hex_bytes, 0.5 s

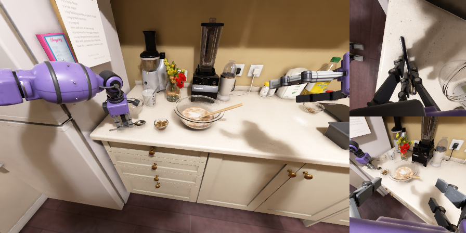R 304 149 328, -43 54 72, 90 27 34, 128. L -257 430 497, -5 99 13, -35 -14 93, 8. Camera 451, 0 60 80, 100 0 0

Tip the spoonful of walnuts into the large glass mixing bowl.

80080080080080080000176187E5B16E598B9B4FFF
